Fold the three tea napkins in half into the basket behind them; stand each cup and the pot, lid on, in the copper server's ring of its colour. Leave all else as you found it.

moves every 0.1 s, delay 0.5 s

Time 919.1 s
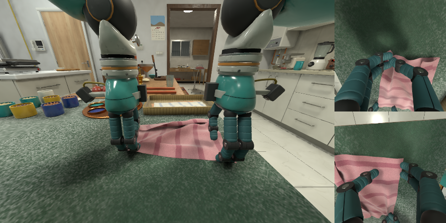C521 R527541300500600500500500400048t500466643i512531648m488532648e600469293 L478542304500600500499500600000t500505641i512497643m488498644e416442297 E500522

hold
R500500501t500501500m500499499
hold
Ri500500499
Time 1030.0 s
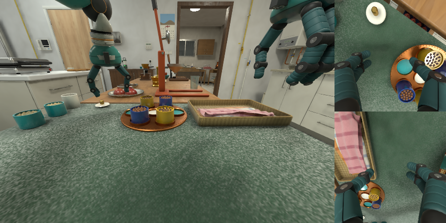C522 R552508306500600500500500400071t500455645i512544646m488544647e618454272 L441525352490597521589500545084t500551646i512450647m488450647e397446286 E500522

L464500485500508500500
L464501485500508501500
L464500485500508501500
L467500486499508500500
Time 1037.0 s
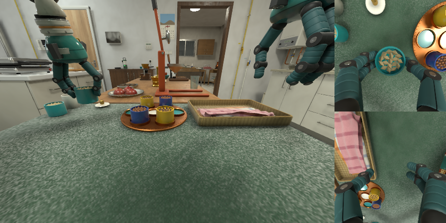C522 R552508306500600500500500400071t500455645i512544646m488544647e618453272 L437523337500597523600500500050t500535645i512467647m488467646e387443277 E500522

L540499507
L540500507
L539500507
L538500507
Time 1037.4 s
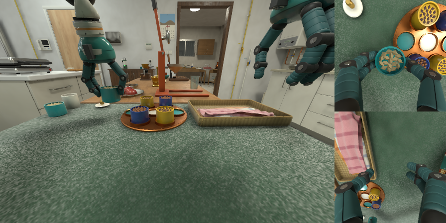C522 R552508306500600500500500400071t500455645i512544646m488544647e618454272 L455523341500597523600500500050t500535645i512467647m488467646e400443286 E500522

L539500507
L539500507
L537500507e537503508
L534500506
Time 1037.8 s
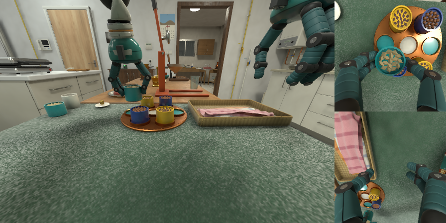C522 R552508306500600500500500400071t500455645i512544646m488544647e618454272 L473523344500597523600500500050t500535645i512467647m488467646e414444294 E500522

L531503505
L528508505
L522511504
L513512503
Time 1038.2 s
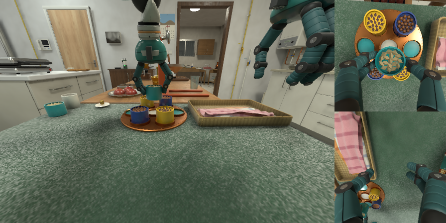C522 R552508306500600500500500400071t500455645i512544646m488544647e618454272 L490523347500597522600500500050t500535645i512467647m488467646e430446298 E500522

L507513502
L504513500
L502510500
L500507500
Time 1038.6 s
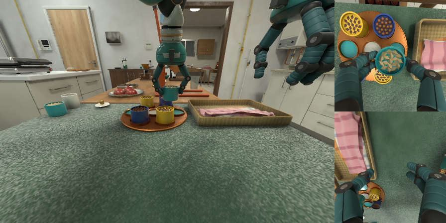C522 R552508306500600500500500400071t500455645i512544646m488544647e618454272 L503525349500597522600500500050t500535645i512467647m488467646e442450300 E500522

L500504500
hold
hold
hold
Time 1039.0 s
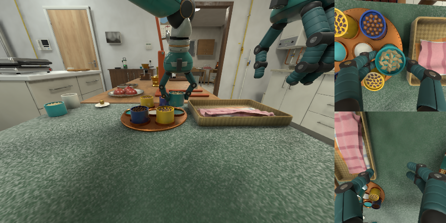C522 R552508306500600500500500400071t500455645i512544646m488544647e618454272 L506531350500597523600500500050t500535645i512467647m488467646e444453300 E500522

L499500500
L499501500
L499503500
L499504500
L499505500
L499505500
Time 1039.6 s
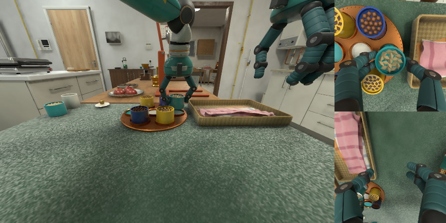C522 R552508306500600500500500400071t500455645i512544646m488544647e618454272 L506532350500597523600500500050t500535645i512467647m488467646e444454301 E500522

L500505500
L500506500
L500506500
L500505500
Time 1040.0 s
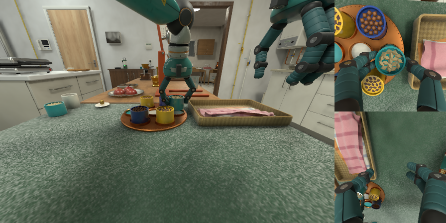C522 R552508306500600500500500400071t500455645i512544646m488544647e618454272 L506534350500597523600500500050t500535645i512467647m488467646e444455301 E500522

L500504500
L500504500
L500503500
L500502500
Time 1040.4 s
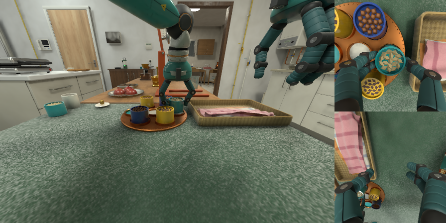C522 R552508306500600500500500400071t500455645i512544646m488544647e618454272 L506536350500597523600500500050t500535645i512467647m488467646e444457301 E500522

hold
hold
L500502500t500493499i500506499m500504500
Lt500499500i500500501m500500501
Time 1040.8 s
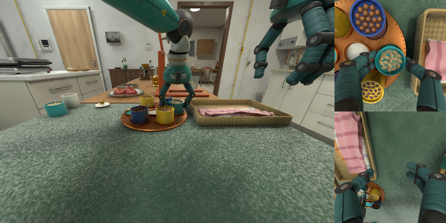C522 R552508306500600500500500400071t500455645i512544646m488544647e618454272 L506538350500597523600500500050t500535645i512467647m488467646e445458301 E500522

L500501500t500502500i500498500m500498500
Lt500503500i500497500m500498500
Lt500504500i500497500m500496500
Lt500507500i500493500m500493500
Lt500505500
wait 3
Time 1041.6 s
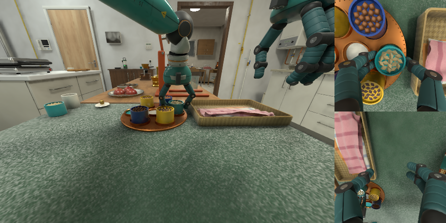C522 R552508306500600500500500400071t500455645i512544646m488544647e618454272 L506539350500597523600500500056t500538646i512464647m488465647e445458301 E500522

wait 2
L500499500
hold
L500498500
L500497500
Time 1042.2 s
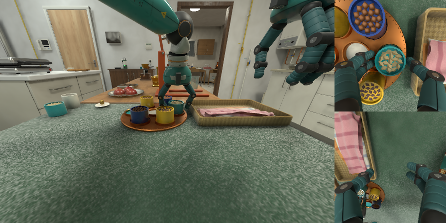C522 R552508306500600500500500400071t500455645i512544646m488544647e618454272 L506539350500597523600500500067t500543646i512458647m488459647e445458301 E500522

L500494500
L500491500
L500487500
L499484500
L496482500
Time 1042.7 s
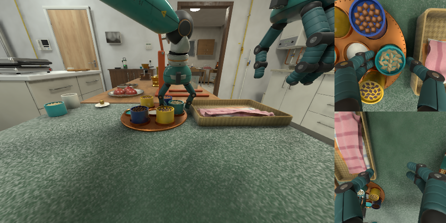C522 R552508306500600500500500400071t500455645i512544646m488544647e618454272 L506538350500597523600500500067t500543646i512458647m488459647e445457301 E500522

L490481500
L481482500
L472486500e476487497
L465492501e470488495
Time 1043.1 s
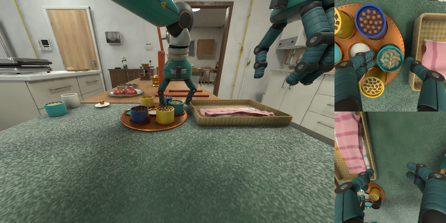C522 R552508306500600500500500400071t500455645i512544646m488544647e618454272 L505533350500597523600500500067t500543646i512458647m488459647e444454301 E500522

L461497501
L459500500
L457501500
L456500501
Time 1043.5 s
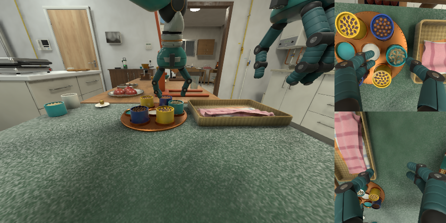C522 R552508306500600500500500400071t500455645i512544646m488544647e618454272 L497525350500597523600500500067t500543646i512458647m488459647e436449300 E500522

L456500500
L456500500
L456500501
L456500501e472498485
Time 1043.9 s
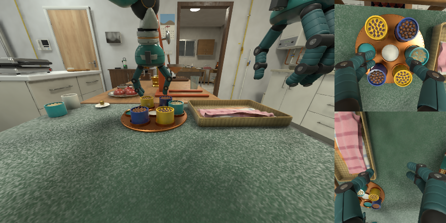C522 R552508306500600500500500400071t500455645i512544646m488544647e618454272 L480525350500597523600500500067t500543646i512458647m488459647e420447296 E500522

L455500501e472497483
L456499500
L455499501
L455501501
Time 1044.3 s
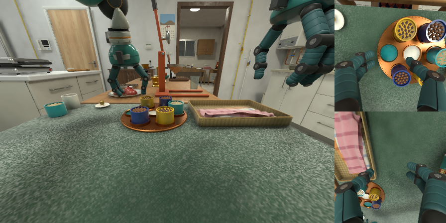C522 R552508306500600500500500400071t500455645i512544646m488544647e618454272 L460525350500597523600500500067t500543646i512458647m488459647e405447291 E500522

L455500501
L456499501
L457500501
L457500501e485501485
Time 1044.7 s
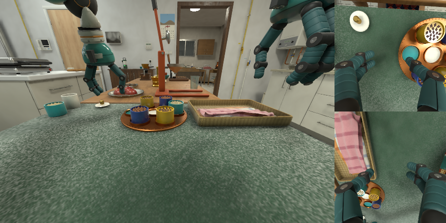C522 R552508306500600500500500400071t500455645i512544646m488544647e618454272 L440524350500597523600500500067t500543646i512458647m488459647e393447283 E500522

L458500501e487499485
L461500501
L464501500500500501500
L468500500
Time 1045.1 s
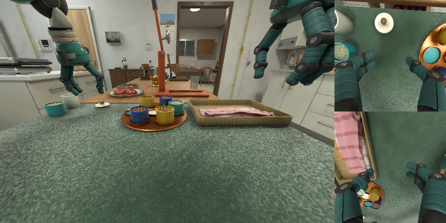C522 R552508306500600500500500400071t500455645i512544646m488544647e618454272 L421524351501597523600499500067t500543646i512458647m488459647e383448275 E500522

L472501500
L477504501
L480507501
L484508500
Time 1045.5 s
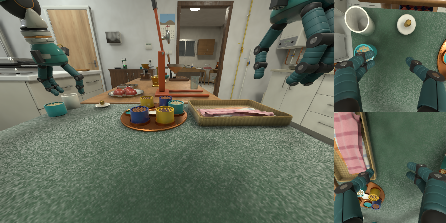C522 R552508306500600500500500400071t500455645i512544646m488544647e618454272 L403524351500597523600500500067t500543646i512458647m488459647e378449270 E500522

L488508500
L492506500
L494504500
hold
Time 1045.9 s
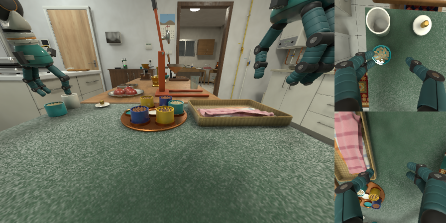C522 R552508306500600500500500400071t500455645i512544646m488544647e618454272 L392526351500597523600500500067t500543646i512458647m488459647e376451267 E500522

hold
L500500500
hold
hold
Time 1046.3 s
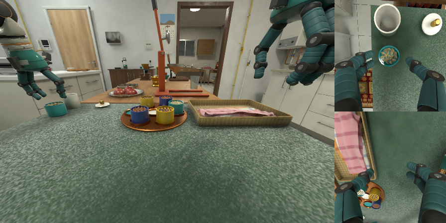C522 R552508306500600500500500400071t500455645i512544646m488544647e618454272 L388529351500597523600500500067t500543646i512458647m488459647e375452267 E500522

L500501500t500508500i500492500m500491500
L500503500
L500505500t500507500
L500506500
L501509499
L501511499
L500512500
L500511500
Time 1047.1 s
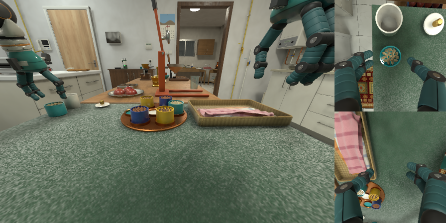C522 R552508306500600500500500400071t500455645i512544646m488544647e618454272 L388530351500597523600500500080t500549646i512452647m488452647e375453267 E500522

L500512500
L500512500
L500509500
L500507500e501500502
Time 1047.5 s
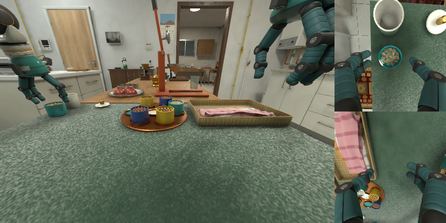C522 R552508306500600500500500400071t500455645i512544646m488544647e618454272 L388534350500597523600500500083t500551646i512451647m488450647e375454268 E500522

L500505500e501500502
L500503500e500500501
Le500501501
hold
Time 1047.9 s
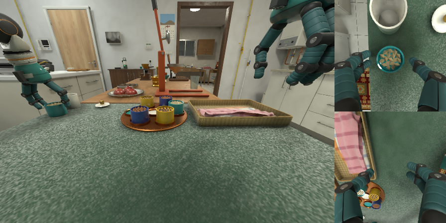C522 R552508306500600500500500400071t500455645i512544646m488544647e618454272 L388539350500597523600500500083t500551646i512451647m488450647e376456269 E500522

hold
Lt500494500i500504500m500504500
Lt500486500i500511500m500512500
Li500511500
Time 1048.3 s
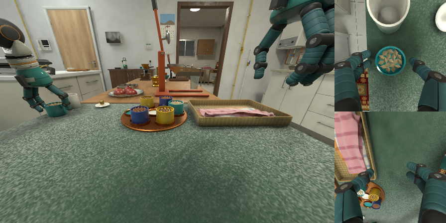C522 R552508306500600500500500400071t500455645i512544646m488544647e618454272 L388541350500597523600500500083t500551646i512451647m488450647e376456269 E500522

Lt500492500i500511500m500512500
Lt500497500i500505500m500505500
Lt500496500i500505500m500505500
Lt500499500i500501500m500501500
Lt500494499i500504499m500504499
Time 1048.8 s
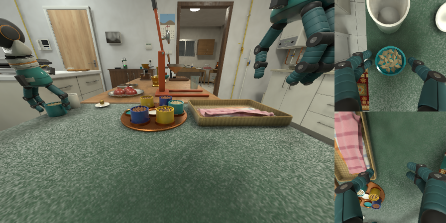C522 R552508306500600500500500400071t500455645i512544646m488544647e618454272 L388541351500597523600500500068t500542646i512457647m488457647e376456269 E500522

Lt500487497i500510498m500510498
Lt500479495i500516497m500516497
Lt500479495i500516497m500516497
Lt500479494i500518496m500517496
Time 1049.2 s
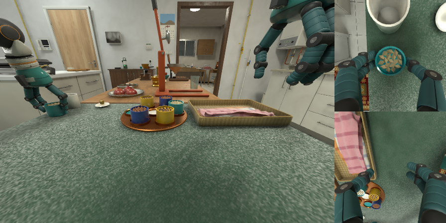C522 R552508306500600500500500400071t500455645i512544646m488544647e618454272 L388541351500597523600500500055t500537646i512465647m488465647e376456269 E500522

Lt500481495i500516497m500516497
L500498500t500483496i500514497m500514497
L500496500t500484497i500513498m500513498
L500491500t500485497m500512498
L501487500t500486497i500512498
L501482500
L502479500t500486497i500511498m500511498
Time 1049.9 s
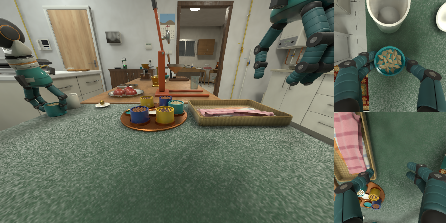C522 R552508306500600500500500400071t500455645i512544646m488544647e618454272 L388541350500597523600500500050t500534645i512467646m488467646e376456269 E500522

L506477499t500487497
L512477500
L523482500
L532489500e507492506
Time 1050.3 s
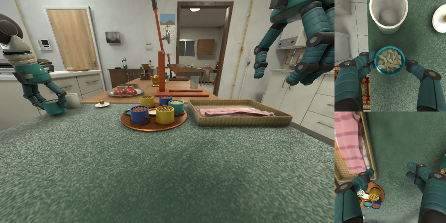C522 R552508306500600500500500400071t500455645i512544646m488544647e618454272 L388536351500597523600500500050t500534645i512467647m488467646e375454268 E500522

L535495499e509491508
L535498499
L534499499
L534500499
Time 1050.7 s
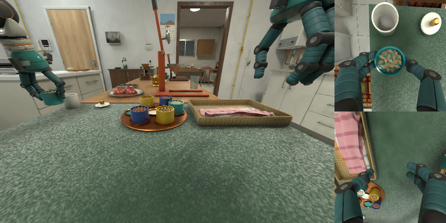C522 R552508306500600500500500400071t500455645i512544646m488544647e618454272 L392527350500597523600500500050t500534645i512467647m488467646e376451267 E500522

L535500500
L535500500
L535500499
L535500499500500499500
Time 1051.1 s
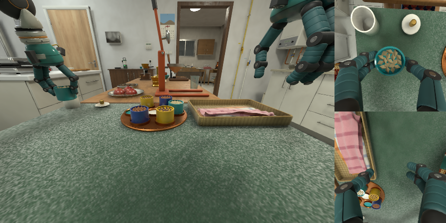C522 R552508306500600500500500400071t500455645i512544646m488544647e618453272 L407525350500597523600500500050t500534645i512467647m488467646e380448271 E500522

L535499499e516496513
L535499499e519496515
L535500499e519496514
L534500500
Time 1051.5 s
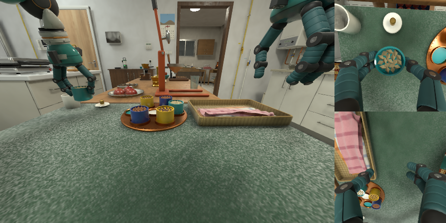C522 R552508306500600500500500400071t500455645i512544646m488544647e618454272 L423525350500597523600500500050t500534645i512467647m488467646e385448277 E500522

L533500500
L534501499
L533501499
L531504499
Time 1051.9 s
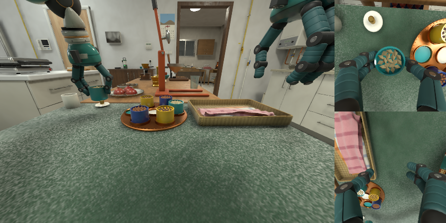C522 R552508306500600500500500400071t500455645i512544646m488544647e618453272 L438525350500597523600500500050t500534645i512467647m488467646e393446283 E500522

L524507500
L517509500
L510511500
L505512499
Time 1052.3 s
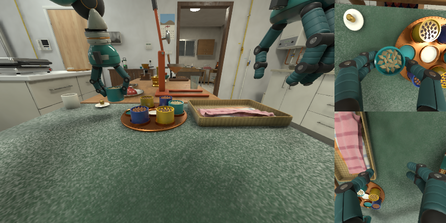C522 R552508306500600500500500400071t500455645i512544646m488544647e618454272 L453525350500597523600500500050t500534645i512467647m488467646e402447289 E500522

L502510499
L501506500
hold
hold
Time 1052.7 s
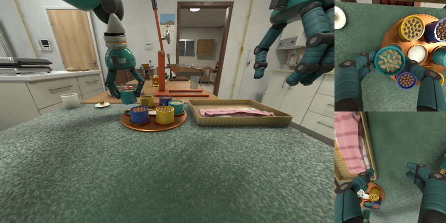C522 R552508306500600500500500400071t500455645i512544646m488544647e618454272 L463529350500597523600500500050t500534645i512467647m488467646e408449293 E500522

hold
L500500500
L500501500
L500502500
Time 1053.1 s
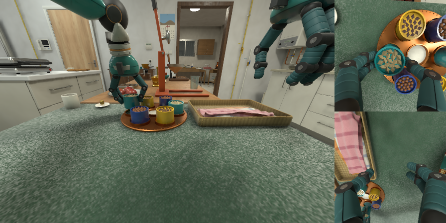C522 R552508306500600500500500400071t500455645i512544646m488544647e618454272 L464532350500597523600500500050t500534645i512467647m488467646e409450293 E500522

L501503500
L501504500
L501505500
L500505500
L500505500e502500501
L500505500e503499501
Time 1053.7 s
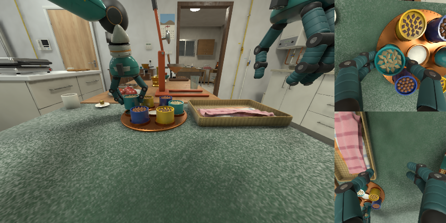C522 R552508306500600500500500400071t500455645i512544646m488544647e618454272 L464533350500597523600500500050t500534645i512467647m488467646e409451293 E500522

L501505500
L500505500
L500507499499500500500
L500504500
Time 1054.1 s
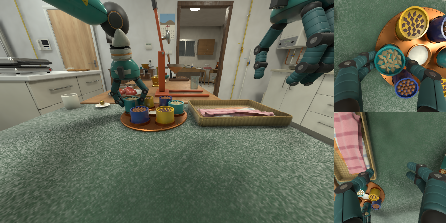C522 R552508306500600500500500400071t500455645i512544646m488544647e618454272 L464535350500597523600500500050t500534645i512467647m488467646e409452294 E500522

L500503500
hold
L500502500
hold
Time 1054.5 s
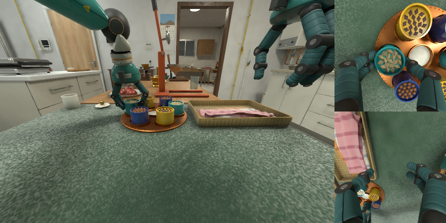C522 R552509306500600500500500400071t500455645i512544646m488544647e618454272 L464539350500597523600500500050t500534645i512467647m488467646e410453294 E500522

hold
Lt500490498i500508499m500508499
Lt500496500i500503500m500503500
Lt500501500i500499500m500499500
Lt500502500i500498500m500498500
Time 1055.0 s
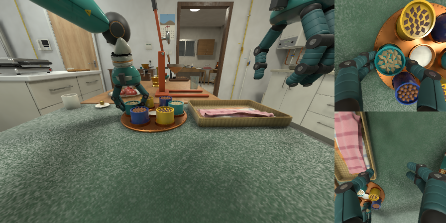C522 R552508306500600500500500400071t500455645i512544646m488544647e618454272 L464539350500597523600500500052t500535646i512466647m488466646e410453295 E500522

Lt500503500i500497500m500497500
Lt500504500i500496500m500496500
Lt500505500i500494500m500494500
hold
Li500497500
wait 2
L499499500
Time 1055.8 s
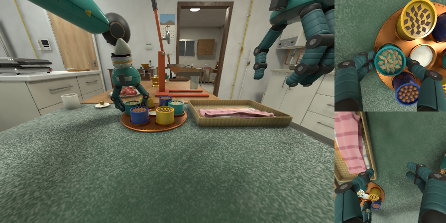C522 R552508306500600500500500400071t500455645i512544646m488544647e618454272 L464540350500597522600500500059t500539646i512463647m488463646e410454295 E500522

hold
L500499500
hold
L500498500
L500496500
